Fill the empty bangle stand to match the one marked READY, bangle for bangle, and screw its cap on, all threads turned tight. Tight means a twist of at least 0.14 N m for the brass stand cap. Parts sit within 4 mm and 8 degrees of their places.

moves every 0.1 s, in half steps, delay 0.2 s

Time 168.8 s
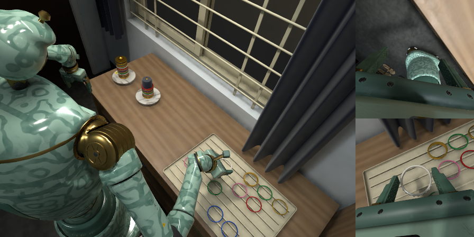C551 R563718360566568532544499410070e500672276 L382707458500600500596500474110e314635441

R442484594500476500500e519522551
R441482592501476502500e516522554
R439484590501474502500
R437484591502476499500
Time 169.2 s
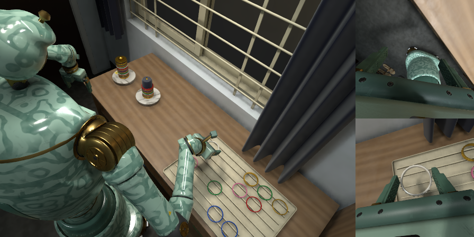C551 R549714384558568545562499421070e504677287 L382707458500600500596500474110e314635441

R434484589502476499500
R432484588501474502500e499524568
R430484587501474502500e493524570
R430482587501476502500e492520572
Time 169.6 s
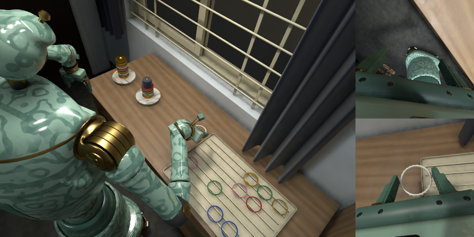C551 R535711404549568555575499434070e506682300 L382707458500600500596500474110e314635441

R429482585501476502500e491516575
R427484583500476500500e488514573
R426484581502476499500e486510574
R424484580502476501500e486506574
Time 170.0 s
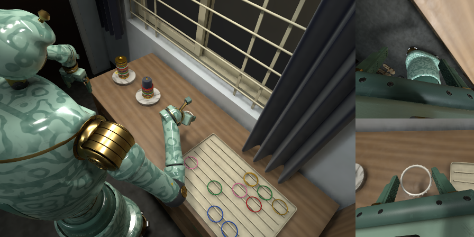C551 R521708421539568562585500447070e505687317 L382707458500600500596500474110e314635441

R424484580501476502500e482502575
R426482579500476500500e481498577
R426482579500476500500e480492575
R426484579501474502500e478488576
